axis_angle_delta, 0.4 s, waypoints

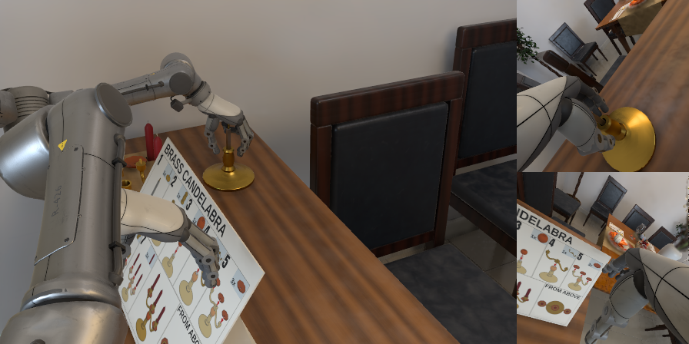R 511 -136 289, 1 0 -100, 100 0 1, 104, tips 9 -10 133, 25 112 135, 7 113 135, -11 113 131. L 739 513 83, 5 3 -100, -96 26 -4, 41, tips 14 -22 134, 25 -80 135, 7 -79 136, -11 -44 70. Base. Camera 481 -720 806, 22 82 -53, 97 -25 2

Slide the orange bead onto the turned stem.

right position: 0.0 0.0 0.0; rotation: -0.48 0.87 0.13 0.6
left position: -0.1 0.0 1.9; rotation: -0.90 0.44 -0.05 0.6; gripper: 4.1; thumb: 0.0 0.1 0.0; index: 0.0 0.0 0.0; ring: 0.0 0.0 0.2
base: 0.0 0.0 0.0
